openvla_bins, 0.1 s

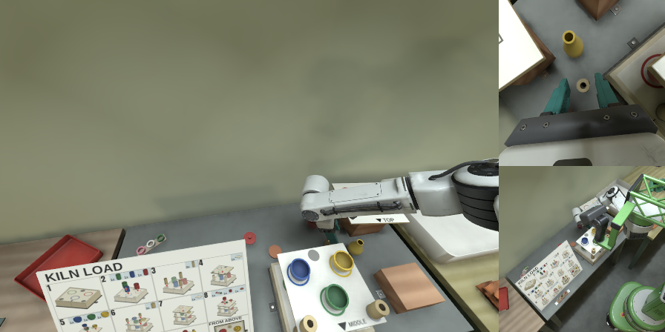R 307 246 671, 46 77 44, -37 62 -69, 46. Base. Camera 1475, 0 -75 -67

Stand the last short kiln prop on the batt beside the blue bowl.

128 133 133 128 128 128 125 128 128 128
